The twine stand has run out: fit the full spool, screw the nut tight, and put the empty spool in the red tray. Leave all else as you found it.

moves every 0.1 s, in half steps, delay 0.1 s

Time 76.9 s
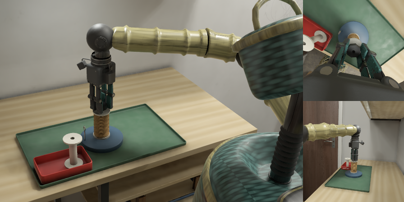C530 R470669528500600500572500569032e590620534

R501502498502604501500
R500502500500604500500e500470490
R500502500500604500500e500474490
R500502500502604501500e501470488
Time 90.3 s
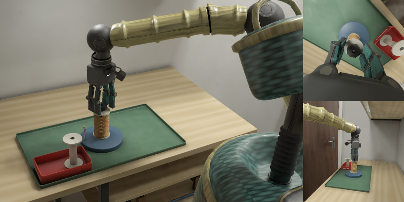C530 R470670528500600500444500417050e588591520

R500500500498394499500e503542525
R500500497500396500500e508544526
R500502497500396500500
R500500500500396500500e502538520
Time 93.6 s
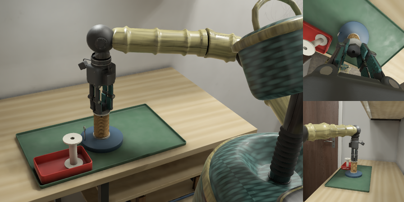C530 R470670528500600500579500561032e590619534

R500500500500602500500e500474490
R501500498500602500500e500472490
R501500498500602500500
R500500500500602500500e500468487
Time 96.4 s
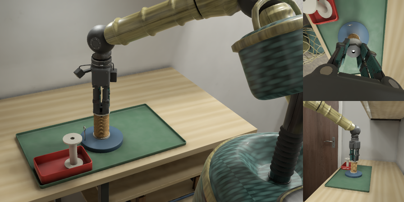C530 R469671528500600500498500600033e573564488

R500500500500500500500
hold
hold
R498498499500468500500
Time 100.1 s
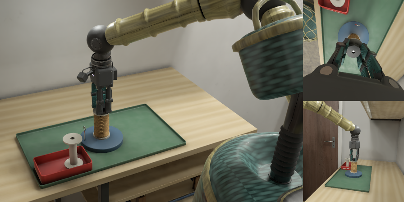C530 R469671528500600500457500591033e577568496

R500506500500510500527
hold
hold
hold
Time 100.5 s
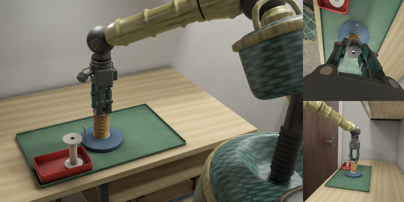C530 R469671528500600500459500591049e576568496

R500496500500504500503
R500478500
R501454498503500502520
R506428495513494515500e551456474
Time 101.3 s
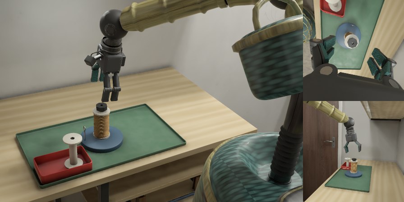C530 R472653526482597514458480588097e591555487

R512472491507496508500e532480482
R506490499502498504500e513492493
R500498500
hold
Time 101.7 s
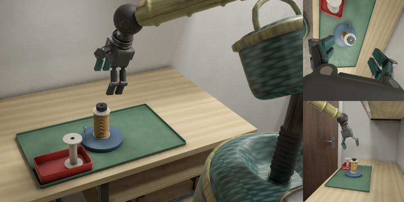C530 R475645524472594521457469585100e600549481

hold
hold
hold
hold
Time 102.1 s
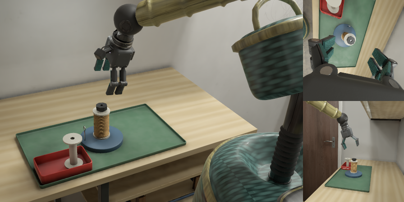C530 R475645524472594521457469585100e600549481

hold
hold
hold
hold
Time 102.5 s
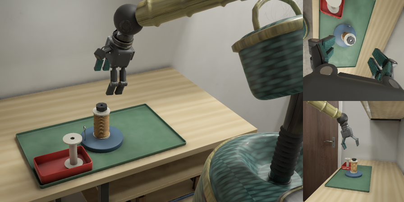C530 R475645524472594521457469585100e600549481

done
